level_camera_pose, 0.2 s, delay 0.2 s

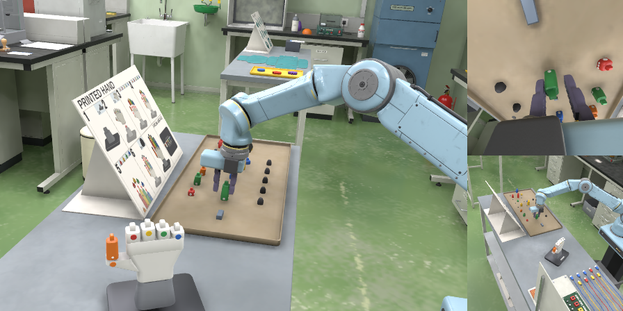R 22 494 1032, -6 100 0, -99 -6 16, 28. Base. Camera 1430, 2 37 93, 100 -7 0
R506624508494600500401494516028 B500500500

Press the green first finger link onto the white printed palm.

R505623508494600500401494516000
